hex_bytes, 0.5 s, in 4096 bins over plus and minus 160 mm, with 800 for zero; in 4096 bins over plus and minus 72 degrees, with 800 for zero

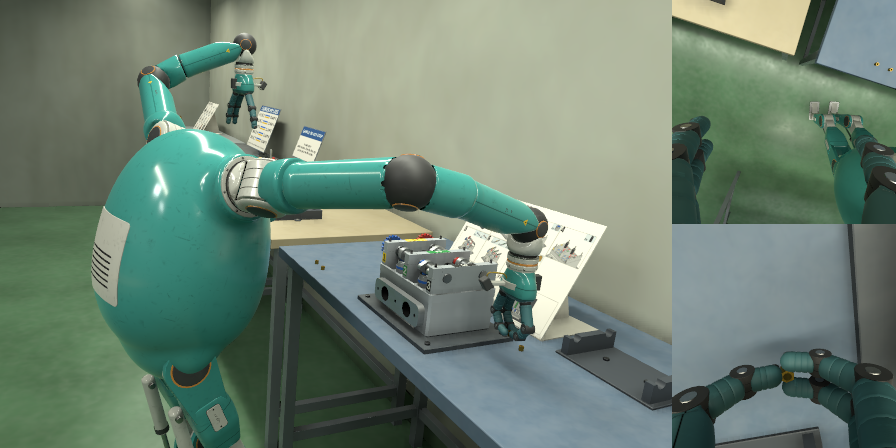R 389 474 1061, 0 100 0, -24 0 97, 0, tips 0 -10 129, 12 5 130, -12 6 130. L -288 145 1840, 0 100 0, 61 0 -79, 126, tips 0 75 145, 12 -74 147, -12 -74 147. Base. Camera 1400, 2 24 97, 100 -7 0

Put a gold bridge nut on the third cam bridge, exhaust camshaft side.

773A7656A80080639DFFF800800800800800800800800800800800800800800800000800800800800800800800800800800800800
